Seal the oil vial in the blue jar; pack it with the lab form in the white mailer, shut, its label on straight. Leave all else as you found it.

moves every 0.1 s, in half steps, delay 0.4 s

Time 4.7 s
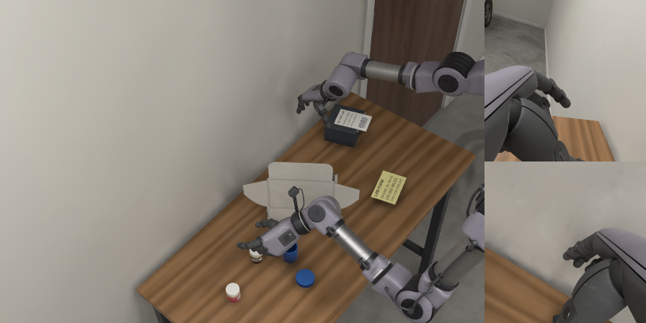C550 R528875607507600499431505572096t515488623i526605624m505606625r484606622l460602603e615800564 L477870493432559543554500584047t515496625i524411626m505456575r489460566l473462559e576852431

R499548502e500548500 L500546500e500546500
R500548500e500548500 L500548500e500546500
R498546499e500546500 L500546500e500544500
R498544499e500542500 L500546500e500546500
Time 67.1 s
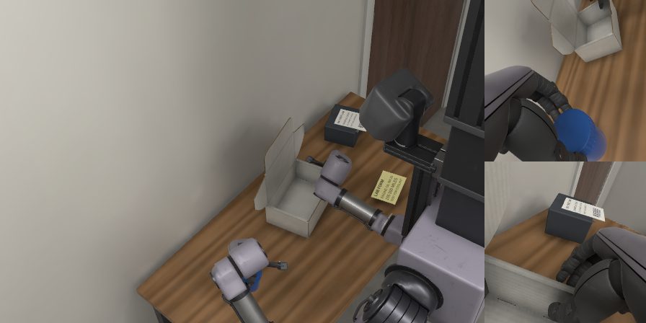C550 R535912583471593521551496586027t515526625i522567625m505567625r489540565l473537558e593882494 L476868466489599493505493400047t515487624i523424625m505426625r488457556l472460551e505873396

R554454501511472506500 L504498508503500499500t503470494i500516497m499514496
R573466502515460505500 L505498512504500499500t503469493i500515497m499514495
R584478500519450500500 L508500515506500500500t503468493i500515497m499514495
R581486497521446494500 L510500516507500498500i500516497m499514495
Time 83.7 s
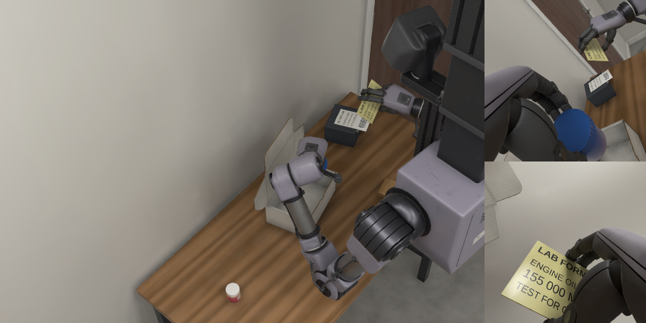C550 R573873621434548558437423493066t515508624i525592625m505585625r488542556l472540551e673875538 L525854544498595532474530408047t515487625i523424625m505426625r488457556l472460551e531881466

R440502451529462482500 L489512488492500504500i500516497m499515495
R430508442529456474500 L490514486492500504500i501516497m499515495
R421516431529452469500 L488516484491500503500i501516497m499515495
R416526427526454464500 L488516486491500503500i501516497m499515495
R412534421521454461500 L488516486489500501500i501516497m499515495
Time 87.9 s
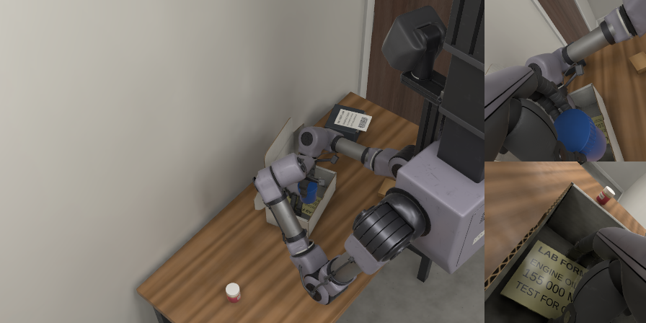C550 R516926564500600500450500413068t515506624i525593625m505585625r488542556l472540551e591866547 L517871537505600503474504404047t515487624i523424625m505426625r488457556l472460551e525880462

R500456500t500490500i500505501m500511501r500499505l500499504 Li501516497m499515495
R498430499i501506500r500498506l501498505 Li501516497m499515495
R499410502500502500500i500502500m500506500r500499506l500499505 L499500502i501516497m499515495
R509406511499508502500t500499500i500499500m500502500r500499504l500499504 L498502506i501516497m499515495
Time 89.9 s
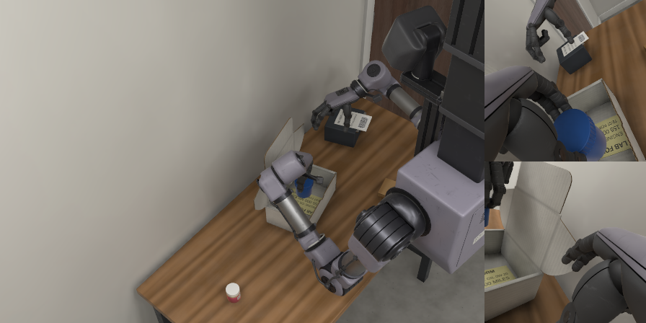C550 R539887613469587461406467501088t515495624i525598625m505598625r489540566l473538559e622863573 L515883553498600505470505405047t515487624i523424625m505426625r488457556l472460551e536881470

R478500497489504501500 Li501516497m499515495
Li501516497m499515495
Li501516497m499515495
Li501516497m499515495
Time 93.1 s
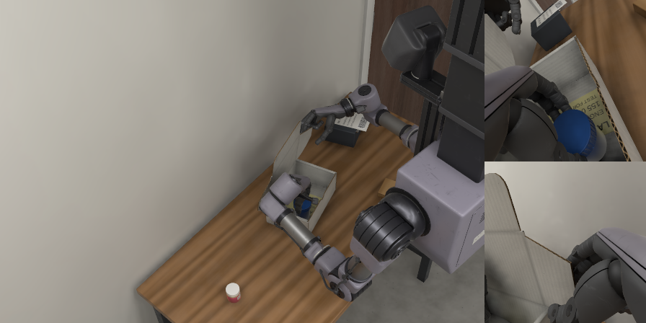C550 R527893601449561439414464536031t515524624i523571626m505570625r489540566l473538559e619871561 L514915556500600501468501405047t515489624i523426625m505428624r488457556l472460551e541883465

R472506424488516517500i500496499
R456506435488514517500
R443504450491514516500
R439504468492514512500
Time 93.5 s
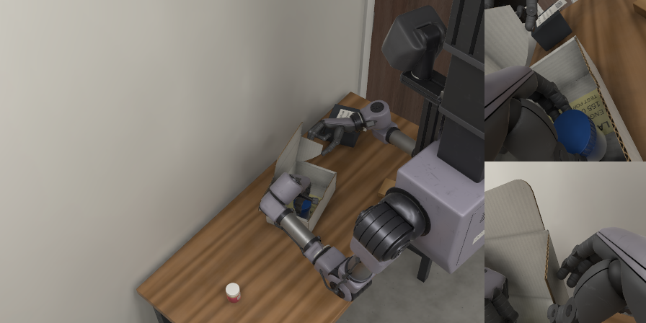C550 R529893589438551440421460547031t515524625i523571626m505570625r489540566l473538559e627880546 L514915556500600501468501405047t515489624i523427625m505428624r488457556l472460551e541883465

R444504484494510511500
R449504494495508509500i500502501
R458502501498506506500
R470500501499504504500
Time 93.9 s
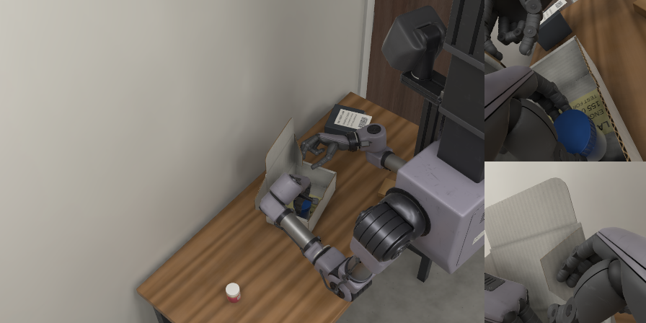C550 R518893579427540444431456558029t515524624i522567625m505569625r489540566l473538559e621883533 L514915556500600501468501405047t515489624i523426625m505428624r488457556l472460551e541883465

R483500501
R492500499
Rm500502501
R500500500
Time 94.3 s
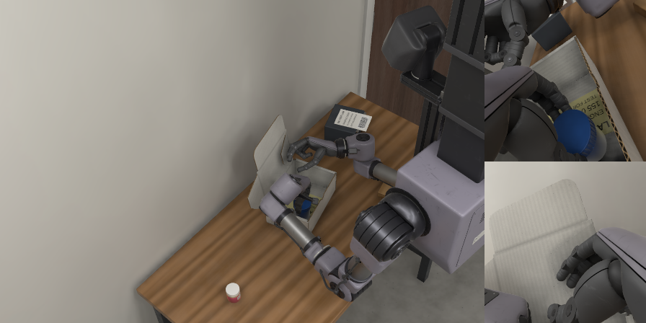C550 R510894578423535447436454562030t515524624i522569626m505568625r489540566l473538559e614881532 L514915556500600501468501405047t515489624i523426625m505428624r488457556l472460551e541883465

R511500499501498498500
R523500499501496496500
R546498502502492492500m500502501
R563498506506490489500
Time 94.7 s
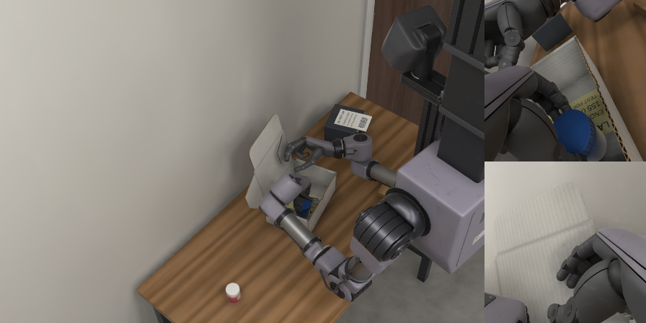C550 R509894578423535447437454562030t515524624i522569626m505568625r489540566l473538559e613881532 L514915556500600501468501405047t515489624i523426625m505428624r488457556l472460551e541883465

R572498517506488487500
R567498532506486487500
R557496550506486489500m500500499
R546496561507488490500m500499499
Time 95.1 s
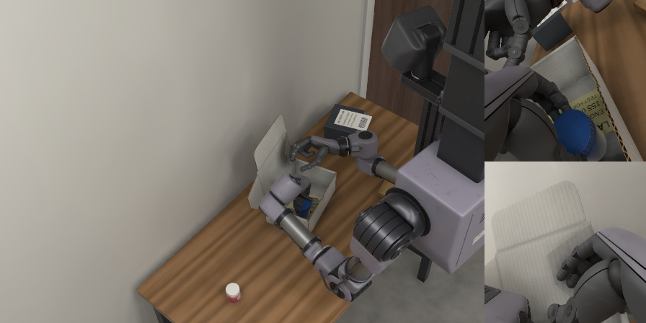C550 R517893579427540444432456558030t515524624i522569626m505569626r489540566l473538559e620883533 L514915556500600501468501405047t515489624i523426625m505428624r488457556l472460551e541883465

R533498561507490490500
R523498552505492491500
R511498531
hold
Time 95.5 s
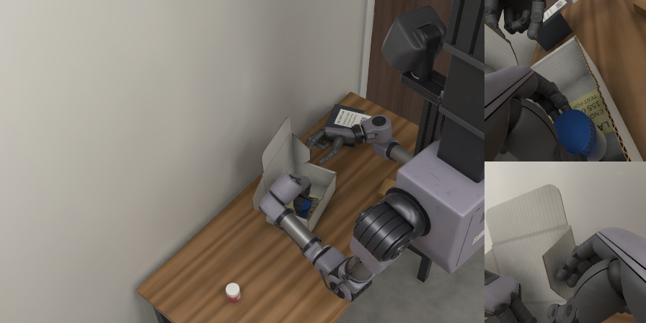C550 R529893588436548440424459550030t515524624i522569626m505570625r489540566l473538559e628881544 L514915556500600501468501405047t515489624i523426625m505428624r488457556l472460551e541883465

hold
hold
hold
hold
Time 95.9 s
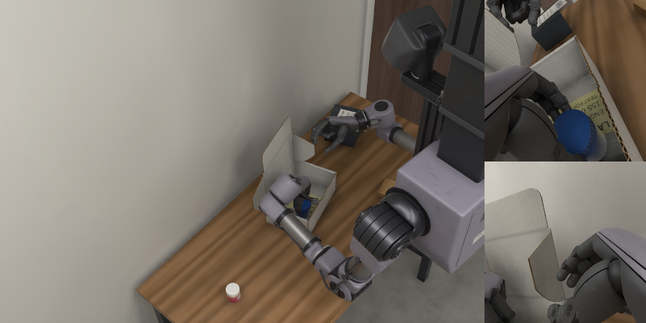C550 R533893595440552439420461546030t515524624i522569626m505570625r489540566l473538559e628878552 L514915556500600501468501405047t515489624i523426625m505428624r488457556l472460551e541883465

R501502496
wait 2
R500502500
hold
Rt500501500i500499500 Lt502469494i499514497m500511497
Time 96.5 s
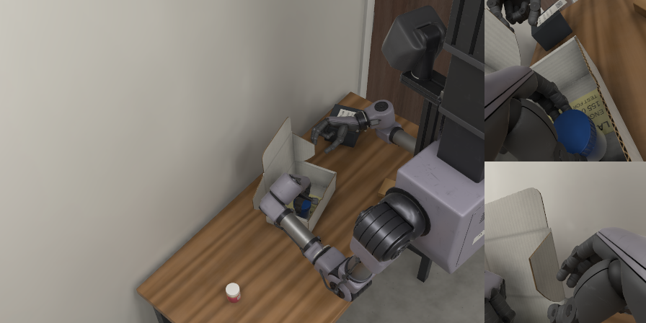C550 R533893595440552439420461546030t515524624i522569626m505569625r489540566l473538559e628878552 L514915556500600501468501405047t515489624i523426625m505428624r488457556l472460551e541883465

R501500498t500504500i500495500m500496500 Lt501485499i499507499m500506499
R501500496t500505500i499494500m500495500 Lt500501500i500500501m500501500
Rt500505500i499494500m500495500 L501514496i500499500m500499500
R503500497t500505500i499494500m500495500 L501510496
R503498497t500504500i499494500m500495500 Lt500499500i500499499m500499500
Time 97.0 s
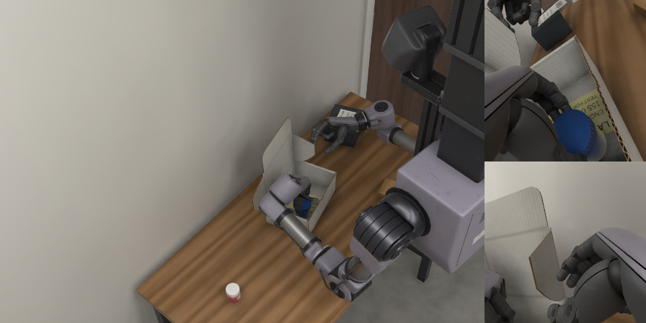C550 R532893595440552439420461546029t515525624i522569626m505569625r489540566l473538559e628878552 L514915556500600501468501405047t515489624i523426625m505428624r488457556l472460551e541883465

Rt500504500i499493500m500495500 L501498498t501500500i500498500m500498500
Rt500505500i499493500m500495500 L500488500t501503500i501494500m500494500r500500501l500500501
R497502503t500505500i499493499m500495500 L500470500t501505500i501491500m500487500r500502505l500501504
R499502504502498501500t500505500m500495500 L498450499503500499500t500502500m500490501r500501505l500501504
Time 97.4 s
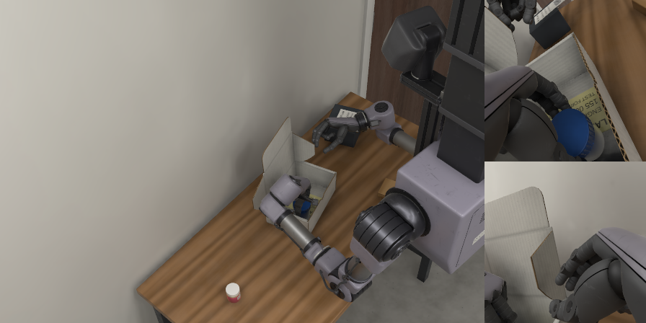C550 R533893594440552439420461546016t515531625i522561626m505563625r489540566l473538559e629878551 L514917556500600500468500405052t515492624i523425625m505427624r488457556l472460551e541883465

R501498498504494501500t500505500m500495500 L497434495505500497500t500499500r500501505l500501504
R511492480506488500500t500505500i500499500m500495500 L492432474510498495500t500496500r500501505l500501504
R519484460512478502500t500502499m500499499 L485442449516498490500r500501504
R530476440518468504500t501510497i500495499m500496498r500500499l500500499 L474460418518496483500r500501503l500501503
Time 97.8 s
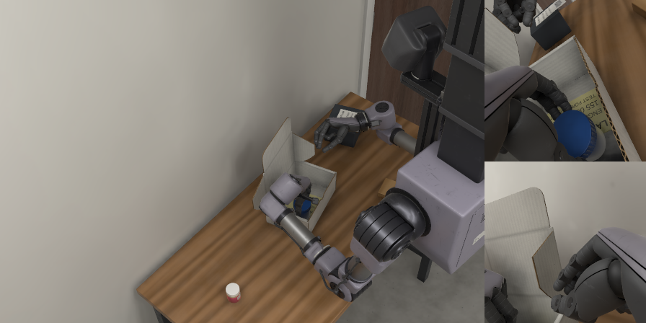C550 R533893594440552439420461546003t515537625i521552625m505556625r489540566l473538559e628878551 L514913556500600500468500405063t515496624i524418625m505417624r488458559l472460554e540883466

R537470424526458504500t502519493i499490496m500492496r500500497l500500497 L462470397521494473500
R537470417530452505500t503527487i499485493m500487493 L446476392520490464500
R532472414534452507500t502517492i499489495m500493496r500500497l500500497 L434476397516486457500
R517480415535458509500t501507497i500495498m500498499r500500497l500500498 L423476414512480451500
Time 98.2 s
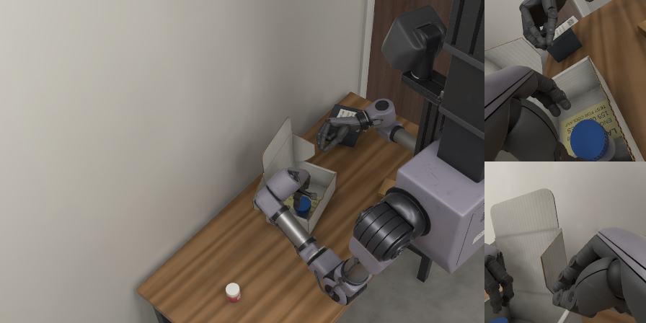C550 R536891589446555436416457534000t515540624i521552626m505552625r489540566l473538559e630879551 L512900549504599509470510405063t516493624i524415625m505414625r489460565l473462558e533883455

R498492415536464512500t501500499i500498499m500502501r500500497l500500498 L415478431509474446500
R467512426532478512500r500500497l500500498 L412484455509470446500
R439526441527492515500r500501498l500501498 L407486474510466444500
R420540462521506513500t500502499l500501499 L404488497511466447500
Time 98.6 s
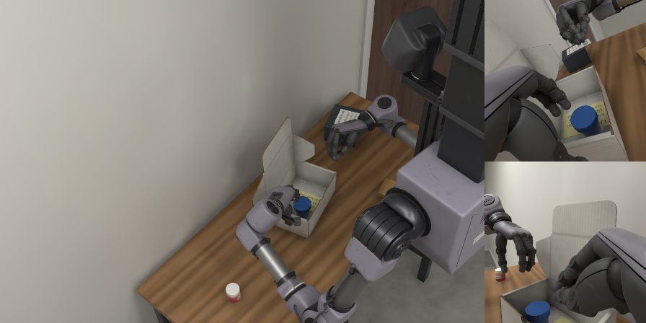C550 R543885572464568436413451497000t514544623i521551625m505549623r489540563l473538556e631880547 L502894529528593523482528406062t516492624i524415625m505414625r489460566l473462560e516876427

R411544482513516511500r500501500l500501500 L407490516514468450500
R413544497510520507500r500500501l500500501 L416492534517472455500
R423536503508520507500m500499500l500500501 L428494540515476461500
R450524505505514504500 L452498531510484476500
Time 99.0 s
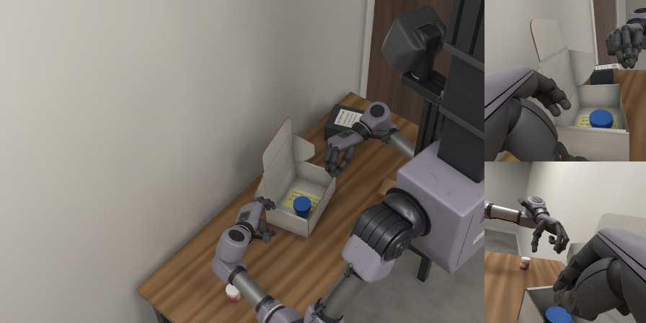C550 R535889559464577447419446476000t515542623i521552625m505550624r488541559l473538553e623882537 L486889521554576537514535407062t516492624i524415625m505414625r489460566l473462560e508870421

R479512501502508501500 L478500516504492489500
hold
L500502500
hold
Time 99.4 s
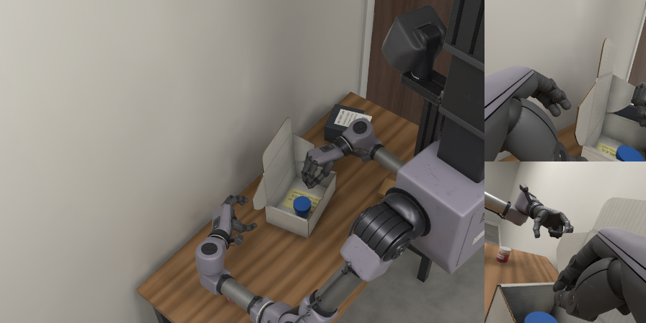C550 R518897558454578458420443482000t515541623i521552625m505550624r488541560l473538554e614882532 L470886528566553554540536416062t516492624i524415625m505414625r489460566l473462560e506872431

R499500502
R498504499 Lt499497500i500503500m500502500
R497514495503500499500t500503500 Lt499493500i499506500m500506500
R493528489503498497500 Lt500490500i499509500m500509500
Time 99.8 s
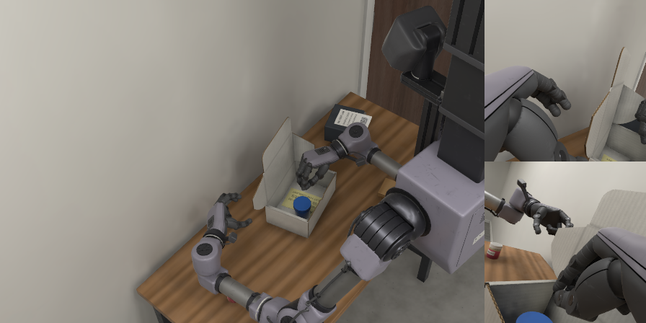C550 R517898558454579459419444483000t515541623i521552625m505549624r488541560l473539554e614882531 L469886529566551555543535417062t516492624i524415625m505414625r489460566l473462560e506872432

R490540484506498496500 Lt500489500i499511500m500510500
R488546484506498494500 Lt500490500i499510500m500511500
R490546484506498494500 Lt500497500i500504500m500505500
R494540487504498495500 Lt500498500i500503500m500504500
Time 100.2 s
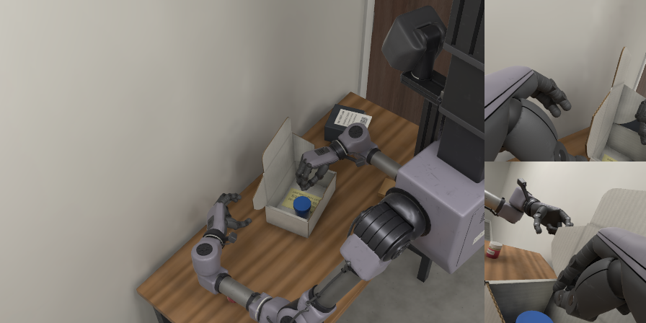C550 R517900558454579460419444483000t515541624i521552625m505550624r488541560l473539554e614882530 L469886529566551555543536417054t515488624i524420625m505418625r489460566l473462560e506872432

R496532492 Lt500501500i500499500m500501500
R499526497 Lt501494499i500503500m500504499l500500499
R501524498t501507497i500494498m500497498r500500501l500500501 Lt500499500i500500501m500501500l500501500
R501526496t500504498i499492498 Li500499500
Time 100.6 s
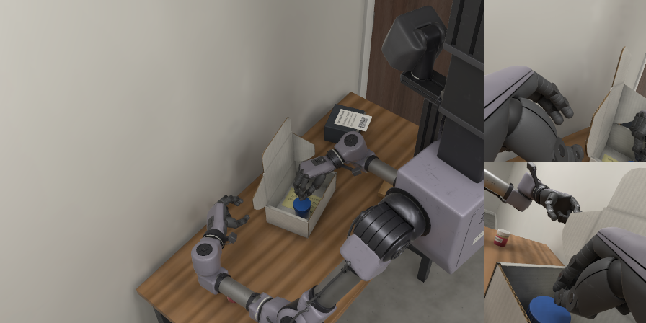C550 R515909554458582462417448479000t515542624i521552625m505550625r488541560l473539554e612881529 L469886529566551555543536417034t515478624i523429625m505429625r489460566l473462560e506872432

Rt500502499i499492498m500496499 Lt500492499i500504499m500504499r500500499l500500499
Rr500500501 Lt500500501i500501500m500499500r500500501l500499500
R506524496t500502500l500500501 Lt500497500i500502500m500501500r500500501
Lt500504501i500498501m500497501l500500501
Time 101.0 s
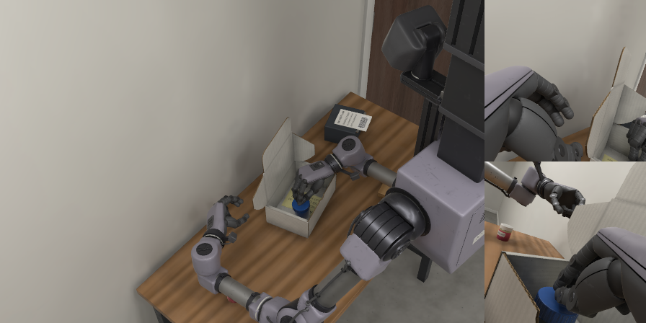C550 R514911554457582462418447479000t515546622i521554626m505553625r489541561l473539555e612881529 L469886530566551555543536417031t515476624i523430625m505431625r489460566l473463559e506872432

Lt500502500
Li500499500m500499500
L503500497
hold
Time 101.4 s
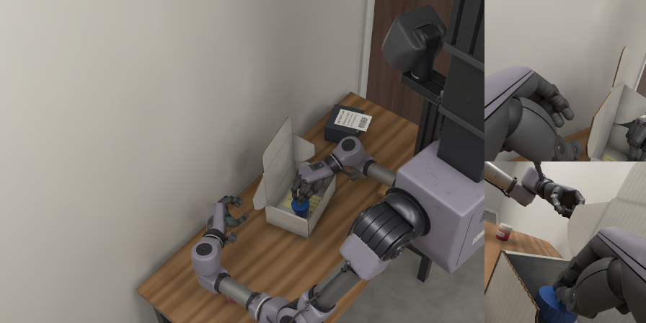C550 R514911554457582463418447479000t515546622i521554627m505553625r489541562l473539556e612881529 L469886530566551555543536417028t515474624i522431625m505431625r489460566l473462560e506872432

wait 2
L516514509500498500500
L532528523
R506524496 L549534524504496501500
L553528517507492504500
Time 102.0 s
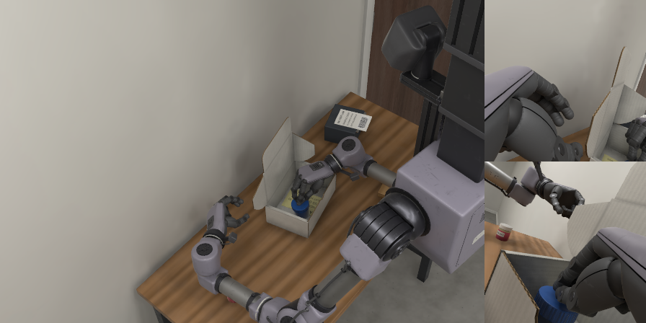C550 R514911554457582463418447479000t515547622i521554627m505553625r489541562l473539556e612881529 L469886529566551555543536417030t515476624i522431625m505431625r489460566l473462560e506872432

L558522498511490510500
L557512485517488514500
L561506482518486516500
L564506491519484519500
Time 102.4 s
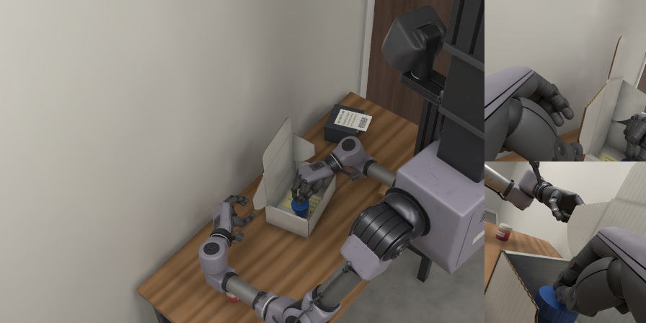C550 R514911554457582463418447479000t515547622i521554627m505553625r489541562l473539556e612881529 L475891534564551558544537418030t515476624i522431625m505431625r489460566l473462560e514876432

L567506507520482523500
L569506520521480526500
L567506540522480530500
L559506557520478536500
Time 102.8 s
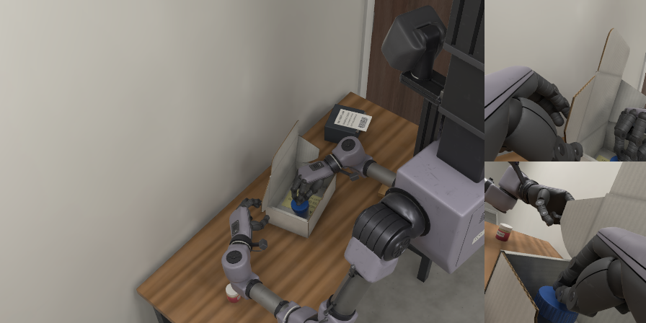C550 R513911554457582462418447479000t515547622i521554627m505553625r489541562l473539556e612881529 L486894532553550569547550427030t515476624i522431625m505431625r489460566l473462560e527880424

L544506571517476539500
L524506575514476540500
L503506568510480535500i500499501
L487504559505484529500
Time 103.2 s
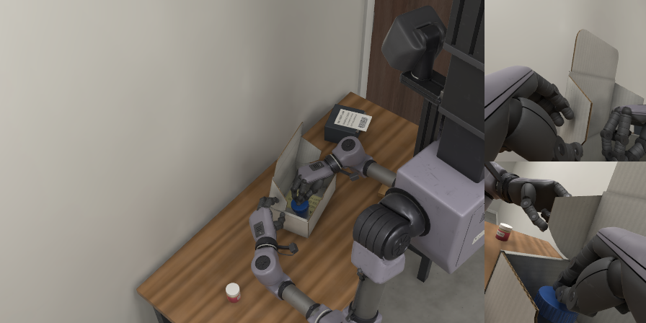C550 R513911554457582463418447479000t515547622i521554627m505553625r489541562l473539556e612881529 L498895538532547582544569443030t515476624i522431625m505431625r489460566l473462560e548885429

L479504546503488522500m500498501
L478502535501490515500i500500499m500497501
L484504522501494511500
L490502511m500496501
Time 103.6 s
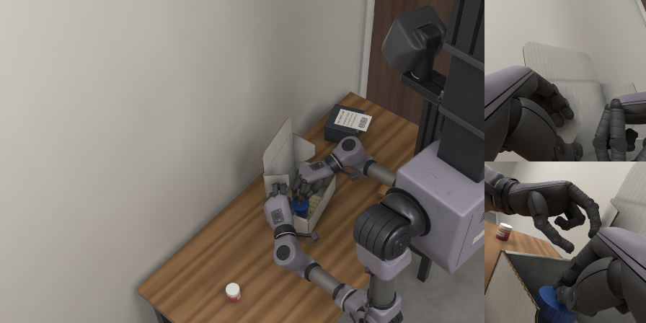C550 R514911554457582463418447479000t515546622i521554627m505553625r489541562l473539556e612881529 L501896552506544589532584456029t515476624i522431626m505433624r489460566l473462560e558886445

L497502501
L504500493499500497500
L515500473497506489500m500497501
L526498452496512480500m500498501
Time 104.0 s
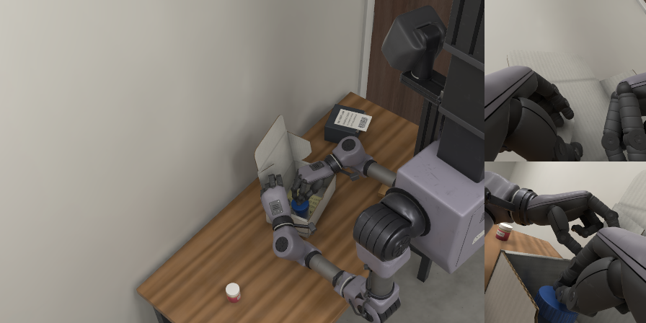C550 R514911554457582463418447479000t515546622i521554627m505553625r489541562l473539556e612881529 L497896559497543590526588459030t515476624i522431625m505432625r489460566l473462560e556886450

L526498433494516473500m500499501
L518496424493520468500
L497496419492522466500
L478496419490520467500m500501500
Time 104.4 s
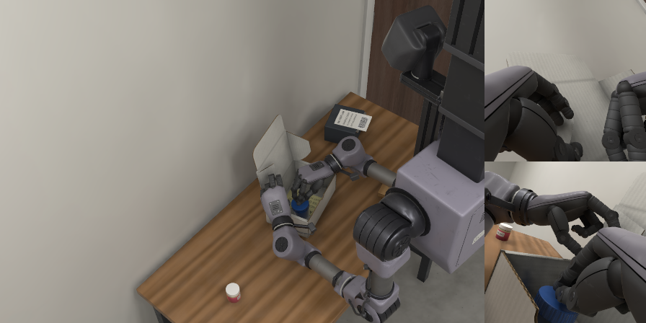C550 R514911554457582463418447479000t515546622i521554627m505553625r489541562l473539556e612881529 L498896556501544590529586458031t515476624i523431625m505429625r489460566l473462560e557886445

L467496433490516474500m500502499
L468498448492512480500
L481500469495508488500
hold
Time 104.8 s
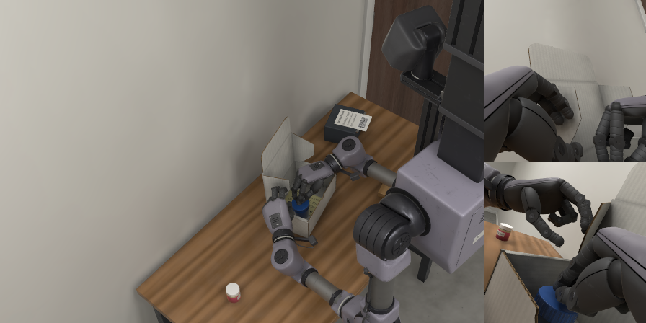C550 R514911554457582463418447479000t515546622i521554627m505553625r489541562l473539556e612881529 L500895539525547585541574447031t515476624i523431625m505429626r489460566l473462560e550885429

L501502498
hold
hold
L515500519502498507500
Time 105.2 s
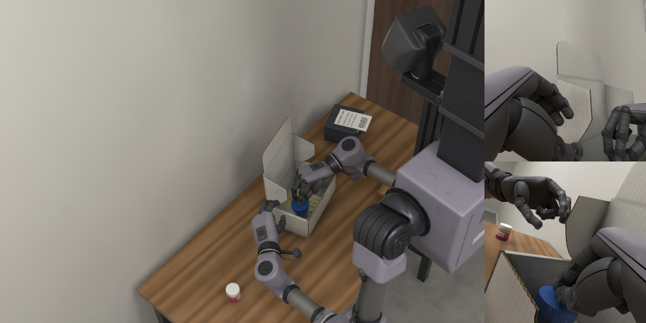C550 R513911554457582463418447479000t515547622i521554627m505553625r489541562l473539556e612881529 L495894531535547581545568441030t515476624i523431625m505430625r489460566l473462560e542882421

L529502541506494514500
L539504563510490520500
L538506571511484525500
L527504574509480530500
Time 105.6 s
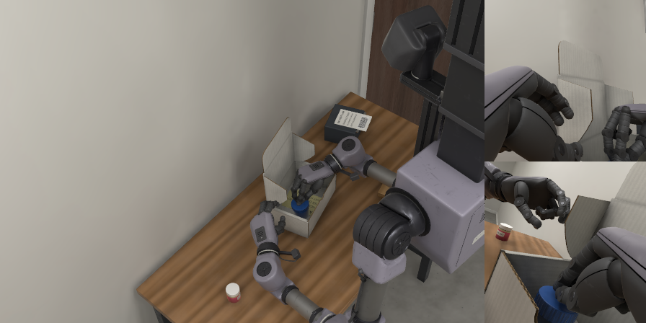C550 R513911554457582463418447479000t515546622i521554627m505553625r489541562l473539556e612881529 L495895532535547581545568442030t515476624i523431625m505430625r489460566l473462560e543883423

L513506571509480532500i500500501
L494506559508484528500
L480504550505486523500
L478502537503490518500
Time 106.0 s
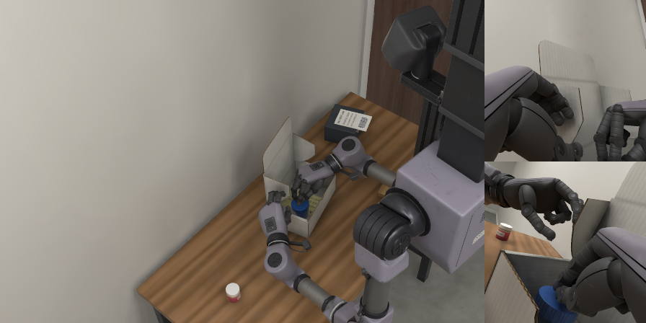C550 R513911554457582463418447479000t515546622i521554627m505553625r489541562l473539556e612881529 L502895545520546587538578450030t515476624i522431625m505430625r489460566l473462560e555886437

L483502526500492513500m500498501
L492502512
L499502497498500499500
L512500475499506489500m500497501
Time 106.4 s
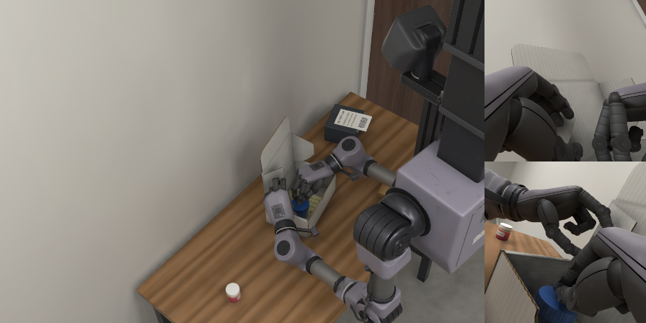C550 R514911554457582463418447479000t515546622i521554627m505553625r489541562l473539556e612881529 L499896557502543590528586458030t515476624i522431626m505432625r489460566l473462560e557886449

L524498453498512480500
L526498433494516473500
L516496423491520468500
L497496419490522467500
